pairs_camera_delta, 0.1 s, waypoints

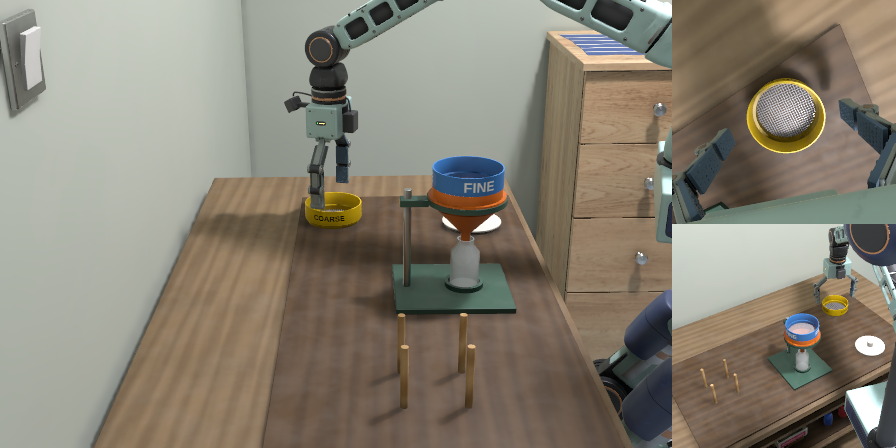R -10 -55 1657, 1 93 37, 31 -36 88, 138. Base. Camera 637, -2 -92 -38

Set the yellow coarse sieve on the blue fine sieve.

position x=+4 y=+13 z=+5 rotation rx=+0.4 ry=+0.0 rz=-0.3 | base forward=+0 left=+1 turn_left=+0.0
